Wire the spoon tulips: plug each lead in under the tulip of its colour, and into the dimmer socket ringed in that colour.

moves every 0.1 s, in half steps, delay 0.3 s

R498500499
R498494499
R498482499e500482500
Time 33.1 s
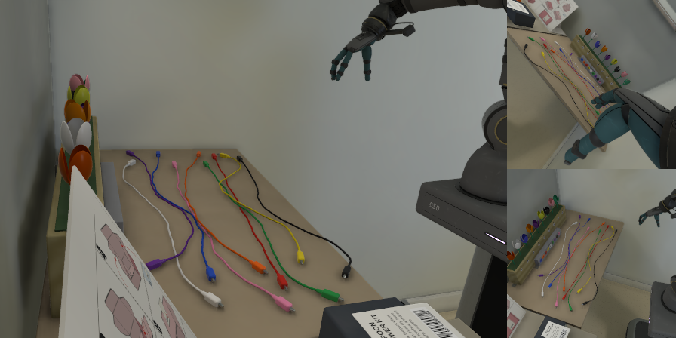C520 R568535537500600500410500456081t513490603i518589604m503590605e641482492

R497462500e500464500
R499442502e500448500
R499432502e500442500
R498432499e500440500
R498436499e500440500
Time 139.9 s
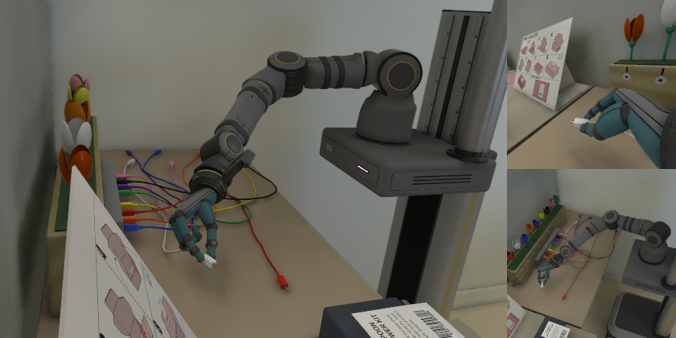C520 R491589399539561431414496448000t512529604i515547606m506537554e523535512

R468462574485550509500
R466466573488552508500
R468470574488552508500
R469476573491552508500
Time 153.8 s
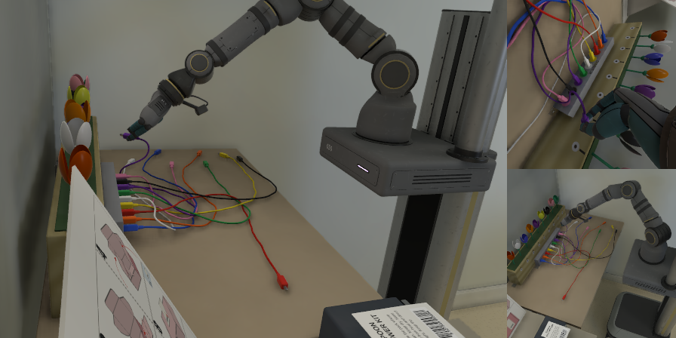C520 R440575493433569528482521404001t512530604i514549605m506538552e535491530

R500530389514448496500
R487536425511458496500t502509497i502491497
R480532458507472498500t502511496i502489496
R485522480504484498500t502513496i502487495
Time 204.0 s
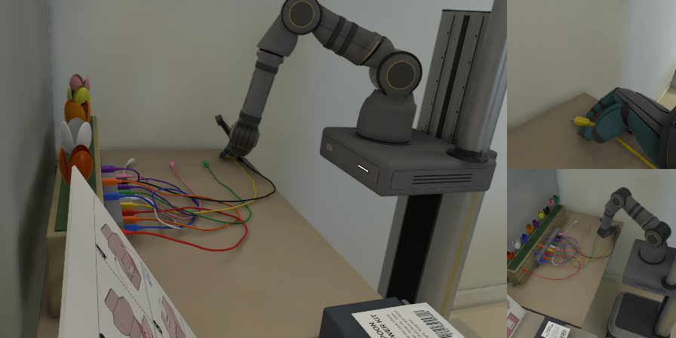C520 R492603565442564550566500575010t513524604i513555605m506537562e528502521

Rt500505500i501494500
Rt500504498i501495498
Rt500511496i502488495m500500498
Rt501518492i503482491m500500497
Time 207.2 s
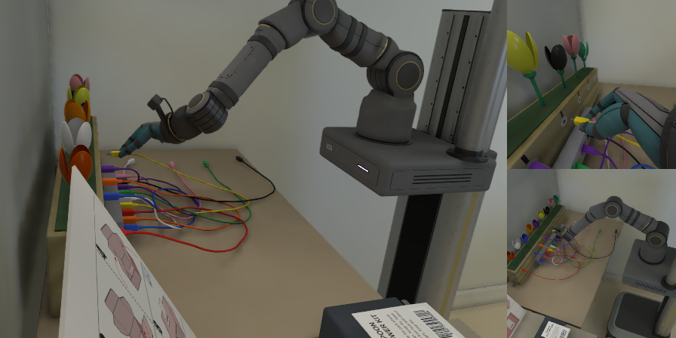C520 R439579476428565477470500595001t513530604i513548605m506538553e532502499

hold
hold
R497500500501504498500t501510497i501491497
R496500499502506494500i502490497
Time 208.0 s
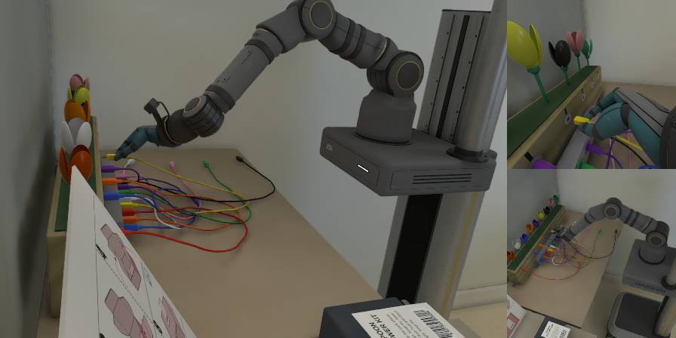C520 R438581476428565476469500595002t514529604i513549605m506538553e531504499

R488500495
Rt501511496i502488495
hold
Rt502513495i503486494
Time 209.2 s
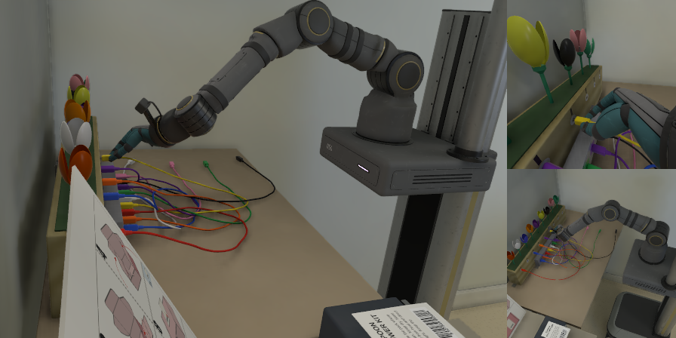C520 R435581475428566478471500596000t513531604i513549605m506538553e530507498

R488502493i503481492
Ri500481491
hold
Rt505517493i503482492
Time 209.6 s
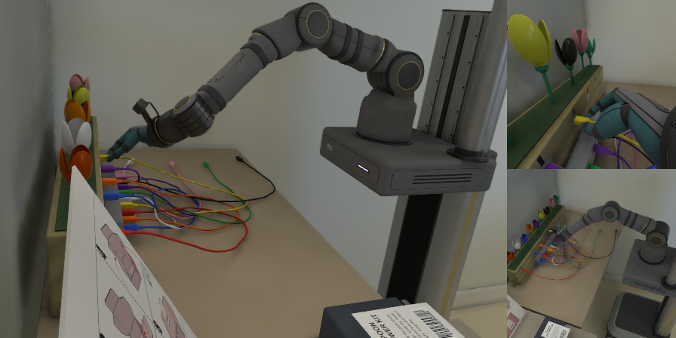C520 R434581474428566478471500596000t513531604i517549605m506538553e530508497

hold
hold
Rt505517494i497481491
R489496491t502517494i493486494
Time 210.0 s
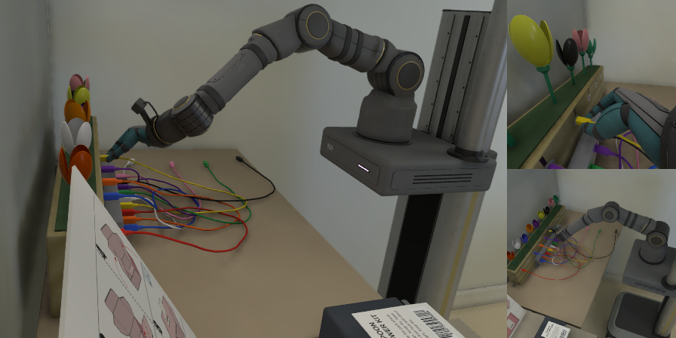C520 R434581474428566478471500596000t512531604i514549605m506538553e530509497

hold
Rt504518493i502482492
hold
hold
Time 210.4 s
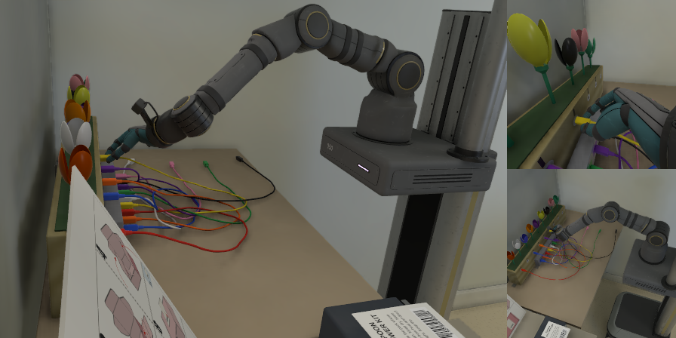C520 R434581474428566479472500596001t511529604i514548605m506538553e530509497

R491504495t504516494
R489506494
hold
Rt502516494i499483493
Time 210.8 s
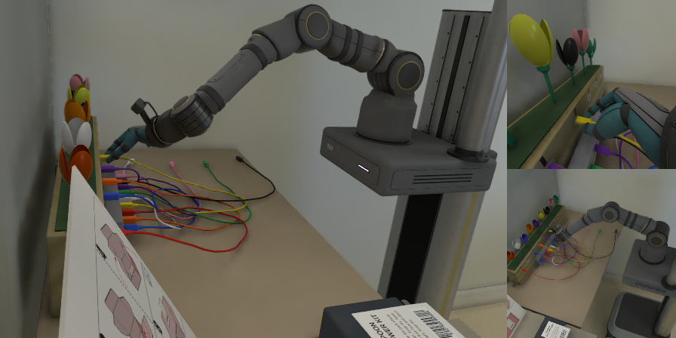C520 R434581474428566479471500596000t511531604i517548605m506538553e530509497

hold
hold
R493504496t501511496i497489495
R497504497t501503499i499498499
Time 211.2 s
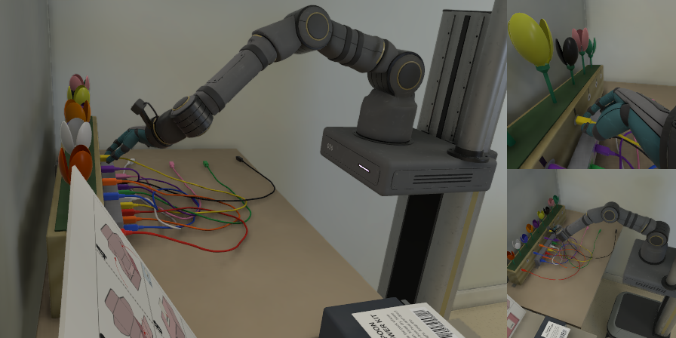C520 R434581474428566479472500596000t511530604i518548605m506538553e530509497

R501504498t500499500i500501500
R504502501t501499500i502501500
R509488502t500498500i501502500
R516472506500504500500t500498500i500502500
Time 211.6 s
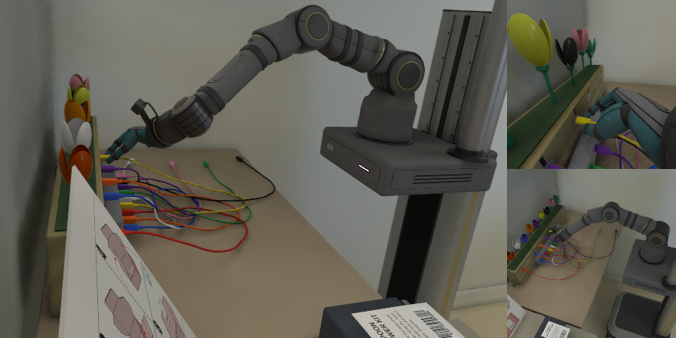C520 R434581474428566478472500596001t510530604i517548605m506538553e530509497

R535454521500516500500t500496500i500503500
R557444541500530500500t500497500
R581452569500542500500t501497500i498503500m500499504
R599468594500552500500i497502500m500498506
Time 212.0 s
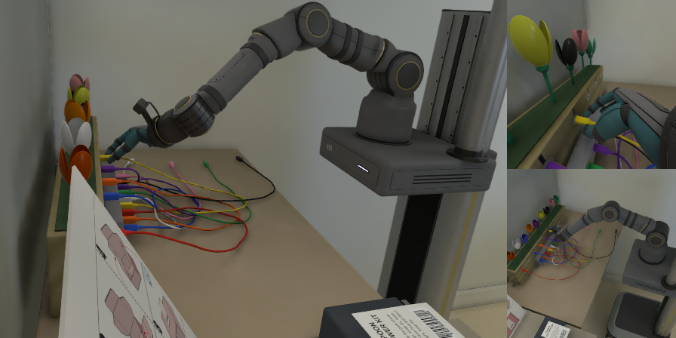C520 R435580474428566478471500596004t511528604i519551605m506538553e530507497

R612486613502558501500t502499500i496502500m500499507
R617496625502562501500m499500506
R619508629503562500500i497501500
R619516629503564500500
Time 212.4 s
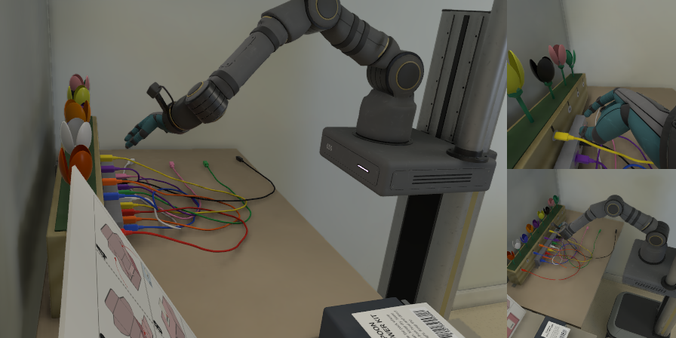C520 R445573482425566491488500599009t511524604i517554605m506537556e534498499

R618524628501564498500t500499501m500500501
R617530629502564501500
R615532628502564501500m500500501
R617534629502562501500
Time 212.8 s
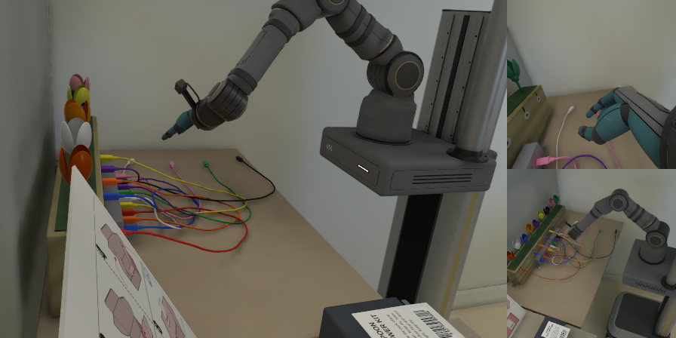C520 R462573501426565514519500598009t512524604i513555605m505537561e537490503

R613536627501562498500
R613542627501564498500e489504542
R609556623501564498500e477520543
R602570615502564501500
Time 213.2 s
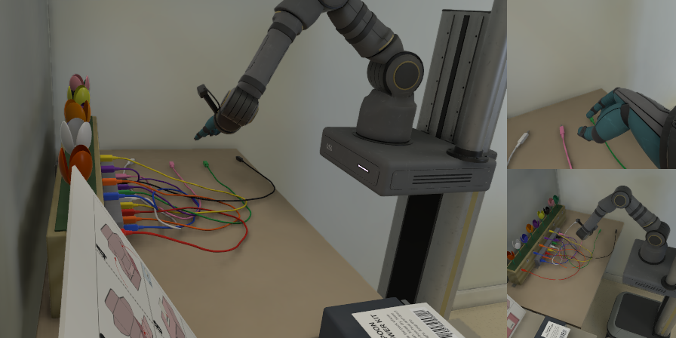C520 R479578520433565537548500587010t512523605i513555605m505537562e538488507

R586578597502556501500
R570576578502548501500
R550564556500536500500
R535546539500526500500
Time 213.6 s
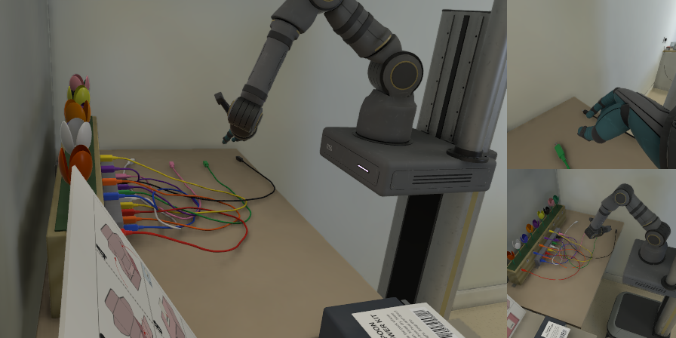C520 R496585539449565556574500568010t512523605i513555605m505537562e536489513

R521528522
hold
R503504505
hold
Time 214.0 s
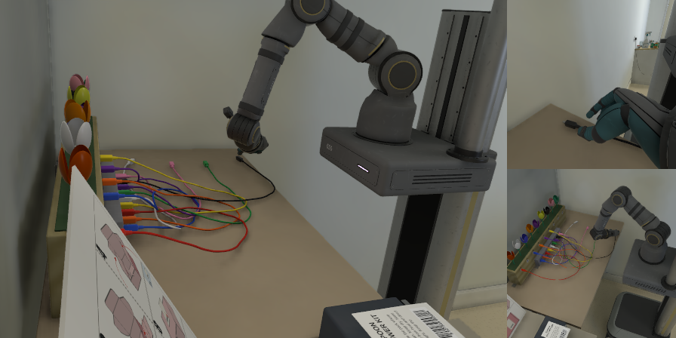C520 R506596550462564567587500550010t512523605i513555605m505537562e531497517

hold
hold
R494502508
R489504517
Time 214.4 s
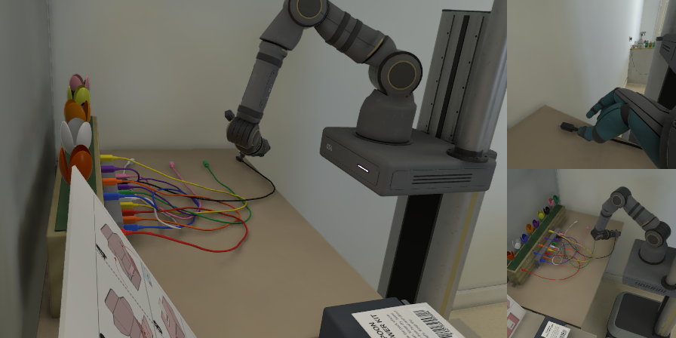C520 R507597551464564568588500547010t512523605i513555605m505537562e530498517

R482510532498498499500
R476516542
R477524541500496500500
R481530533
R488528521500498500500
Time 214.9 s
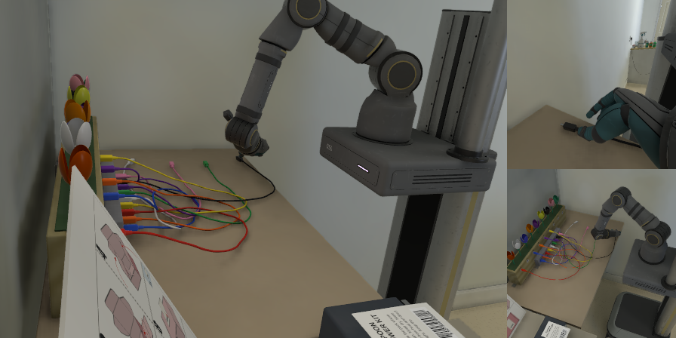C520 R506598553464564568588500547010t512523605i513555605m505537562e530498518

R492522509
hold
R499506502
hold
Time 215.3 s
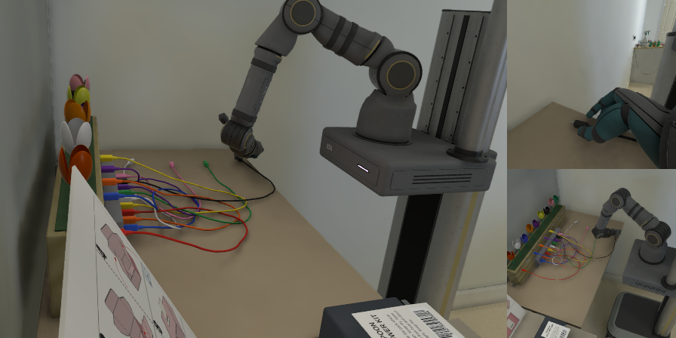C520 R503602559463564567587500548010t512523605i513555605m505537562e528502520

hold
Rt500504500i500498500
Rt499506500i500495500
hold
Rt499506499i500495500
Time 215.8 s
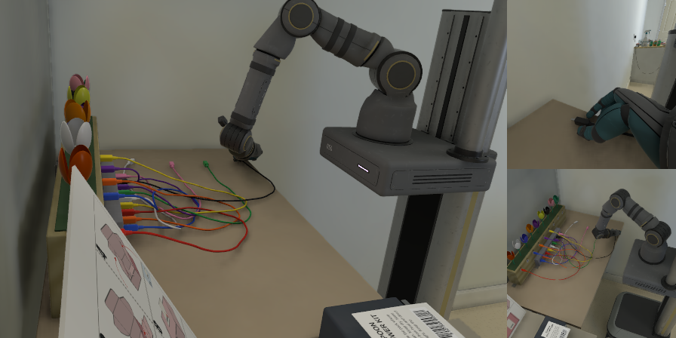C520 R503603559463565567587500549010t513523605i513555605m505537562e527503520

Rt499506499i501495500
Rt499506499i501495500
Rt500508497i501493497m500500499
Rt500515494i502486494m500500497
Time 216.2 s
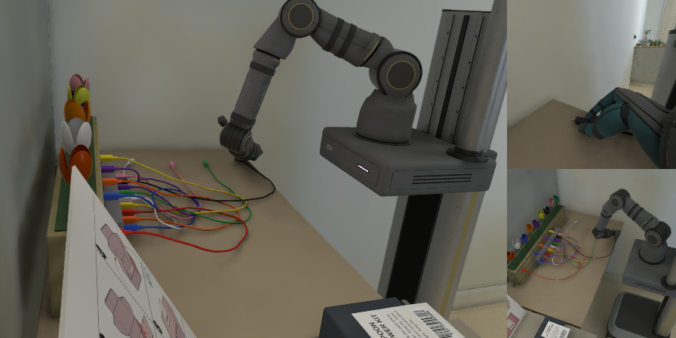C520 R503603559463565567587500549003t514528605i513551606m505537562e527504520

Rt501518493i503483492
Rt500511496i502490496m500500497
R498498499t500509497i501491497m500500497
R497484497500498500500
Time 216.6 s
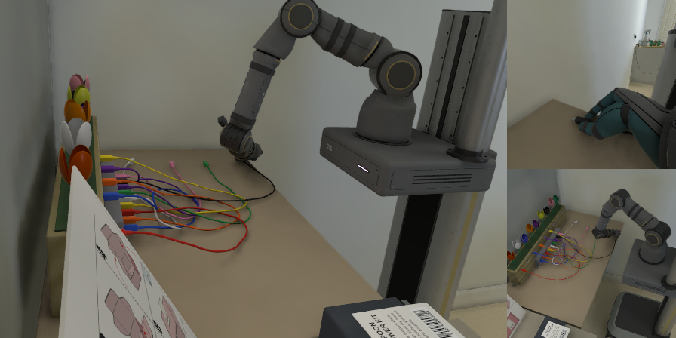C520 R503603559463565567587500549000t514530604i513549605m505537561e527504520

R494466492500494500500m500500497
R486438486500484500500
R476416473500470500500
R452406451500456500500t501509497m500500498
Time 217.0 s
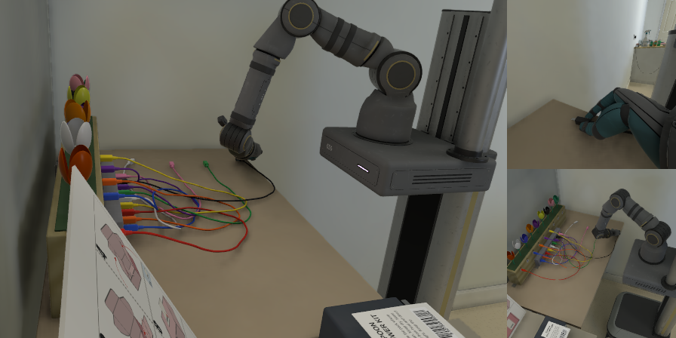C520 R503603559463565567587500549001t513530604i513550605m505537558e528503520

R430408427500446500500
R411416409500440500500m500500498
R400426398500438500500m500500498
R394436393500438500500t501510497i502490496
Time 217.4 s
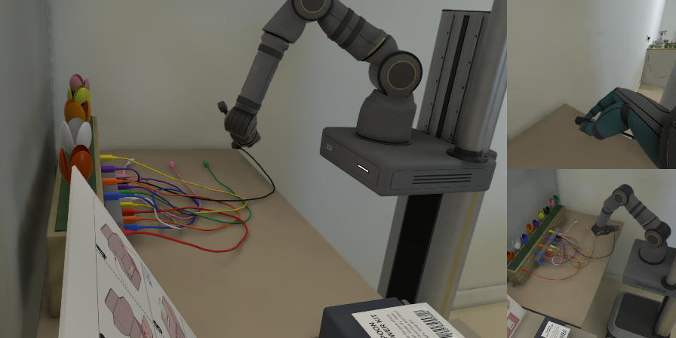C520 R498591554453565560579500561001t513530604i513550605m505537555e532494518

R390446389502438501500
R388458387500438500500
R385466385500438500500
R385476385499438502500t502512496i502488496
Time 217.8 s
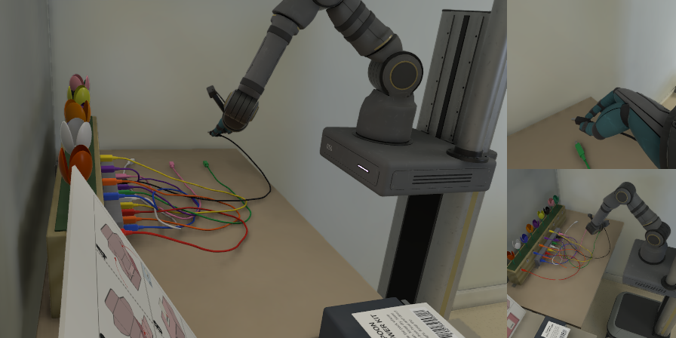C520 R483580539437565543556500583001t513530604i513549605m505537553e538487514

R383484384499438502500t502515495i502486495
R382490382499436502500t502517494i502484494
R381494384499436502500t502518492i503482492
R381502387500436500500t502520491i504480491
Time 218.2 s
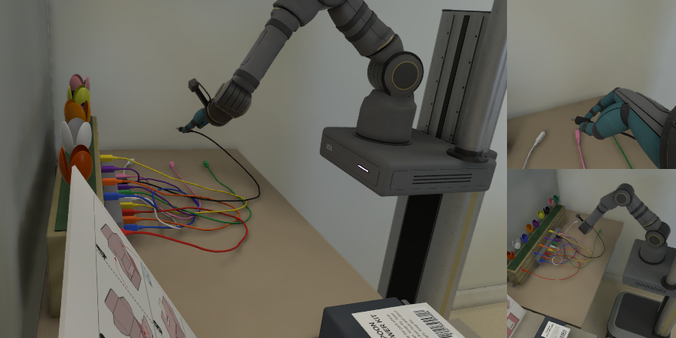C520 R465575521427565521527500596001t514530604i514549605m505537553e539487510

R383512396499436502500
R396526415500442500500t502519492
R411536438499452502500
R438536462499464502500
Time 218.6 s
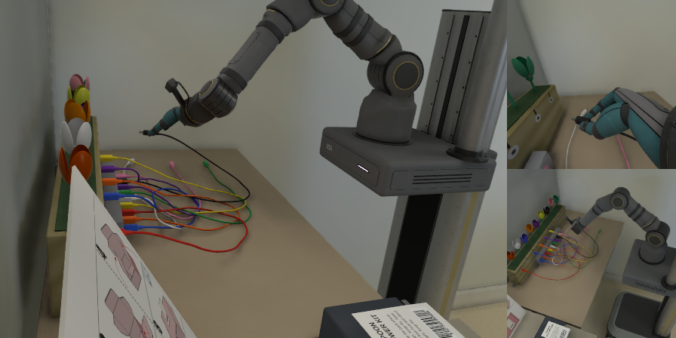C520 R447574503424565496495500600000t514531604i513549605m505537553e536491506

R460530480499476502500
R479520494
Rt502516494i503483493
R496504502t501510497i502489496m500501499
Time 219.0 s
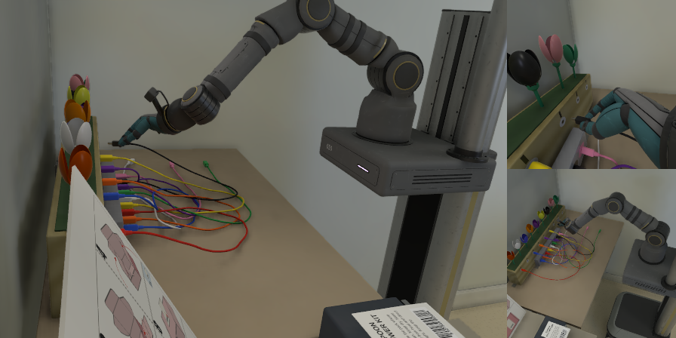C520 R435579492427565478471500596000t514531604i513549605m505537553e531499505

Rt501508498i502491497
hold
Rt501509497
hold
